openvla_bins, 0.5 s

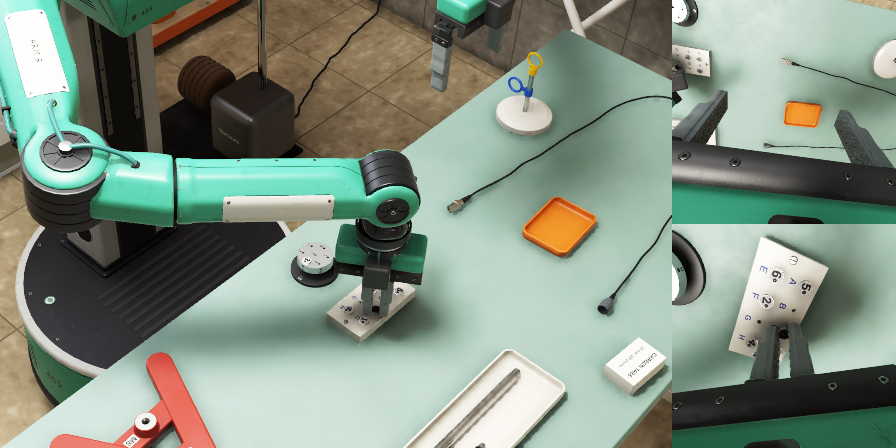R 53 107 1480, -4 72 70, 99 14 -9, 11. L 173 -215 1471, -4 71 71, 67 -51 54, 110. Camera 1150, 4 -71 -71

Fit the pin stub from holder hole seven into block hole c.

128 130 131 130 129 127 1 128 128 128 128 128 128 255
